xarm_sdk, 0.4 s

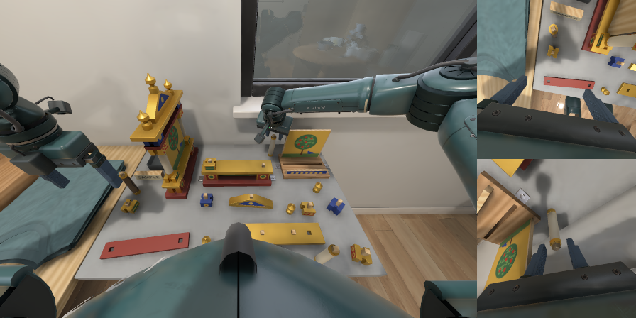R 614 -141 110, 45 -21 -87, 43 90 1, 40. L 319 329 206, 0 0 -100, 0 -100 0, 110. Base. Head 0 46. Camera 110 0 491, 70 0 -72, 0 -100 0
right.set_servo_cartesian([614.1, -140.7, 109.5, 179.6, 29.9, 154.6])
right.set_gripper_position(312)
left.set_servo_cartesian([318.8, 329.4, 206.0, 180.0, 0.0, 0.1])
left.set_gripper_position(850)
base.move(0.0, 0.0, 0.0)
head.move(0.0, 45.7)

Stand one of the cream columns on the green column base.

right.set_servo_cartesian([614.1, -140.8, 80.6, 179.6, 29.8, 154.5])
left.set_servo_cartesian([318.7, 329.4, 206.0, 180.0, 0.0, 0.1])
base.move(-0.1, 0.0, 0.0)
